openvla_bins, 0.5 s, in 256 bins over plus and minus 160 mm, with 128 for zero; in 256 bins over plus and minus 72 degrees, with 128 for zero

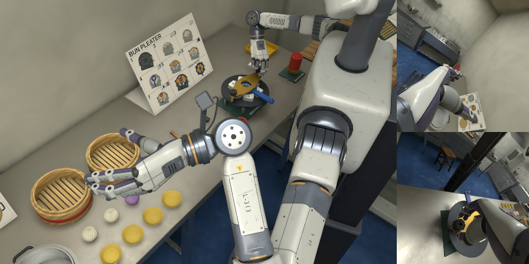R 274 -280 1737, -6 68 73, 22 73 -65, 34, tips 15 22 124, 23 71 125, 6 72 125, -10 40 66, -22 39 59. L -161 42 701, -91 -15 38, 37 -70 61, 96, tips 15 12 123, 21 -106 124, 4 -106 125, -13 -107 122, -28 -104 102. Base. Camera 1220, 4 -67 -74

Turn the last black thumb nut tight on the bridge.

128 127 129 130 96 92 66 128 132 128 128 125 128 128 123 128 128 128 128 128 128 128 128 128 128 128 128 128 255 128 128 128 128 128 128 128 128 128 128 128 128 128 128 128 128 128 128
